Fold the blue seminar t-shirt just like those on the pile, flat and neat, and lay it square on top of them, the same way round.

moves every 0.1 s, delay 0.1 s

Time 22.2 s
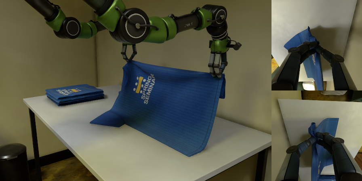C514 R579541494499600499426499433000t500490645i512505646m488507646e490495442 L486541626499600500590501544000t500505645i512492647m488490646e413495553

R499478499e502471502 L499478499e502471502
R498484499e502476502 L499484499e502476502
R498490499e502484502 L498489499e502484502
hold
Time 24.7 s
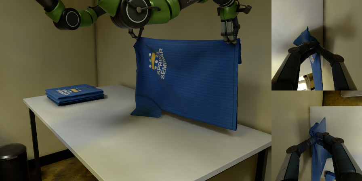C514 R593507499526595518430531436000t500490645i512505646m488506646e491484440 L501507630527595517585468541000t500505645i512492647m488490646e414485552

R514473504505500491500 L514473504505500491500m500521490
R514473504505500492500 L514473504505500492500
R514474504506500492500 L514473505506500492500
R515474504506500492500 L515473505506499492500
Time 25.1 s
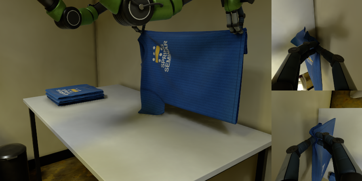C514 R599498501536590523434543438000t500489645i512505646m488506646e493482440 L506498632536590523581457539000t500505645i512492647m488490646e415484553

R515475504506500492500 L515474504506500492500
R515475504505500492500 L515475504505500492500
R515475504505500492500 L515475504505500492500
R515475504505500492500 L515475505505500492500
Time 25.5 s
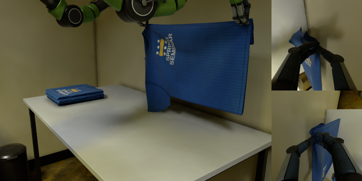C514 R605489503544585529439553441000t500489645i512505646m488506646e495479441 L513489634545585529577447536000t500505645i512492647m488490646e417482553

R515476504506500492500 L515476505506500492500
R515476504506500492500 L515477505506500492500
R515477504505500492500 L514477504505500493500
R510484502 L509483502503500495500
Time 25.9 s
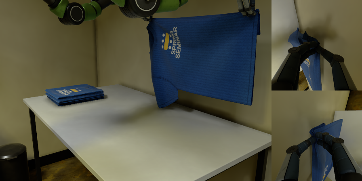C514 R611480505552578535444562445000t500489645i512505646m488506646e497476441 L519480637553578534571438532000t500505645i512492647m488490646e419479554

R504491500502500497500 L504491500502500497500
L500497499
hold
hold
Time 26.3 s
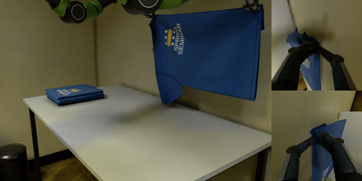C514 R614477506556575537447566446000t500489645i512505646m488506646e499474441 L522476637556574537568434531000t500505645i512492647m488491646e420478554

hold
hold
hold
hold
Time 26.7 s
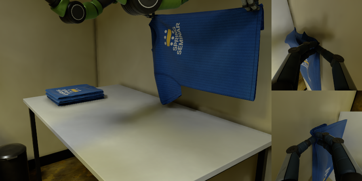C514 R614476506556574537447566447000t500489645i512505646m488506646e498474441 L522476637556574537568433530000t500505645i512492647m488491646e420478554

hold
R498498499
hold
hold
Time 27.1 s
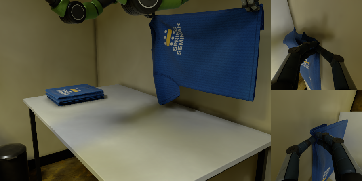C514 R614476506556574537447566447000t500489645i512505646m488506646e498474441 L522476637556574537568433530000t500505645i512492647m488491646e420478554

hold
hold
hold
hold
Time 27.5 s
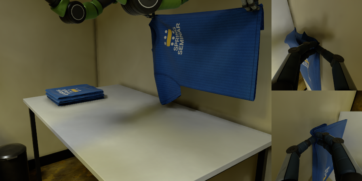C514 R614476506556574537447566447000t500489645i512505646m488506646e498474441 L522476637556574537568433530000t500505645i512492647m488491646e420478554

hold
hold
hold
hold
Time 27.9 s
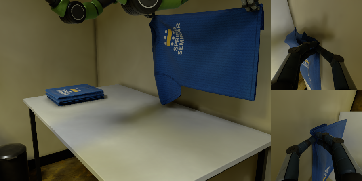C514 R614476506556574537447566447000t500489645i512505646m488506646e498474441 L522476637556574537568433530000t500505645i512492647m488491646e420478554

hold
hold
hold
hold
R492503494502502501500 L492503494498498499500
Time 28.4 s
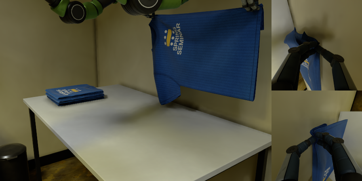C514 R614476506556574537447566447000t500489645i512505646m488506646e498474441 L522476637556574537568433530000t500505645i512492647m488491646e420478554

R485507489503504502500 L485507489497496498500
R480511485 L480511485497496498500
R478511484 L478511484
R477513483501501500500 L477512484
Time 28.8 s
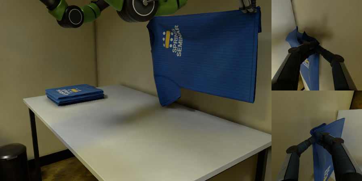C514 R609479503556574537444566450000t500489645i512505646m488506646e495479440 L517479634556574536566433535000t500505645i512492647m488490646e418483552

R477514483 L477514484
R477516483 L477515483
R477516483 L476516483
R475517483499500501500 L475517482500500501500
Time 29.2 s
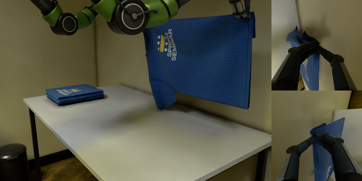C514 R602485497556574537444567451000t500489645i512505646m488506646e488489436 L509485628556574537565433535000t500505645i512492647m488490646e412491547

R474518482 L474518482
R473519481499500502500 L473519481499500502500
R472520480499500502500 L472520481
R472521480498500502500 L472520480498500502500
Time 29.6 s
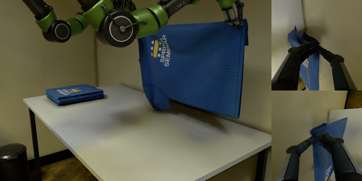C514 R592492491555575536443565450000t500489645i512505646m488506646e480497431 L500492622555575536566434536000t500505645i512492647m488490646e404499541

R472522480498500502500 L472521480498500502500
R472522480498500503500 L472522480498500503500
R472523480498500503500 L472524480498500503500
R472523480498500503500 L472524480498500503500
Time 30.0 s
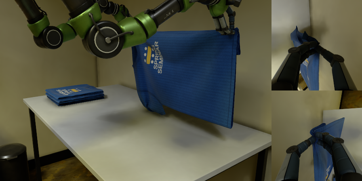C514 R583500484552578535441562449000t500489645i512505646m488506646e471504427 L490500615553578534568437537000t500505645i512492647m488490646e397506534

R472524480498500503500 L472524480498500503500
R472524481498500503500 L472524481498500503500
R473525481498500503500 L472524481498500503500
R473525481498500503500 L473525481498500503500
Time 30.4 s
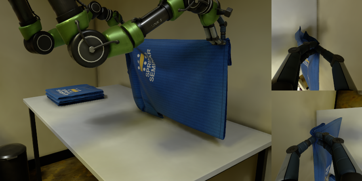C514 R573509478550580533439559447000t500489645i512505646m488506646e462509422 L480509609550580533571441539000t500505645i512492647m488490646e389511526

R474526481498500503500 L474526482498500503500
R474527482498500503500 L474527482498500503500
R474527482498500503500 L474528482497500504500
R474528482498500504500 L474528482497500504500
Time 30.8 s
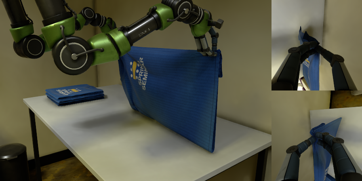C514 R563519471547583531437555446000t500489645i512505646m488506646e452514417 L471519602547583531573444540000t500505645i512492647m488490646e381514518

R475528482497500504500 L475528482497500504500
R475529482497500504500 L475529482498500503500
R475530483497500504500 L475529483498500504500
R475530483498500504500 L474530483497500504500
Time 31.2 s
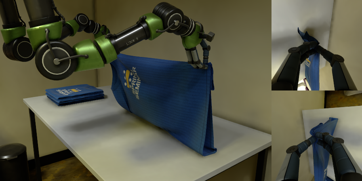C514 R554529465542586528434550444000t500490645i512505646m488506646e442516413 L462529596543586528575449542000t500505645i512492647m488490646e374517510

R475531483497500504500 L475530483497500504500
R475531483497500504500 L475531482497500504500
R475531483497500504500 L476531483497500504500
R476531483497500504500 L475532483497500505500
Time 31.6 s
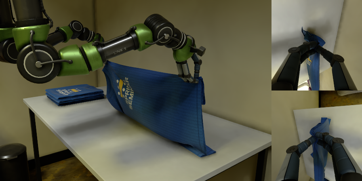C514 R545540460538589525432545443000t500490645i512505646m488506646e433517410 L453540590538589525578454543000t500505645i512492647m488490646e368517503

R476532483497500505500 L476532484497500505500
R476533483497500505500 L476533483497500505500
R476534484497500505500 L476534484497500505500
R477534484496500505500 L476534484496500505500
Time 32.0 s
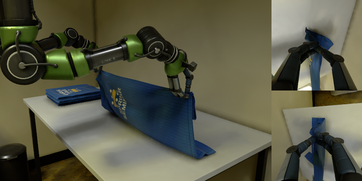C514 R537552454533592522429539441000t500490645i512505646m488506646e424518407 L445552585533592522580461545000t500505645i512492647m488490646e362517496

R477534484496500505500 L477534484496500505500
R477534484496500505500 L477535484496500506500
R477534484496500506500 L477535484496500506500
R476534484496500506500 L477534484497500506500
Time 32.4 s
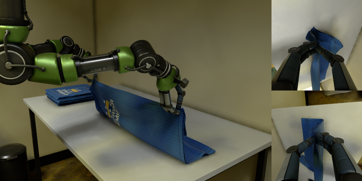C514 R529565448527595517427532439000t500490645i512505646m488506646e418517406 L436565579527595517583468546000t500505645i512492647m488490646e359517490

R476534484497500506500 L477533484497500505500
R476533484497500505500 L476533484496500505500
R477533484496500505500 L476532484496500505500
R477532484496500505500 L476532484496500506500
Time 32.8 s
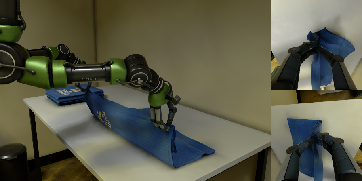C514 R520577443520597514425524438000t500490645i512505646m488506646e413517405 L428577574521597513585476548000t500505645i512492647m488490646e357516486

R476532483496500505500 L476532484497500506500
R475532483496500505500 L476532483497500506500
R475532483496500505500 L475532482496500505500
R475532483496500506500 L475531483496500505500
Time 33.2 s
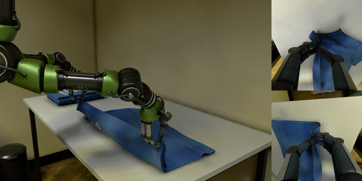C514 R511589437514599509424516437000t500490644i512505646m488506646e409516404 L419589568514599509586484548000t500505645i512492647m488490646e355515482

R476530483497500506500 L476530483496500505500
R476527484497500505500 L477528484497500505500
R477524484497500504500 L477524484497500505500
R478519485497500504500 L478519485498500504500
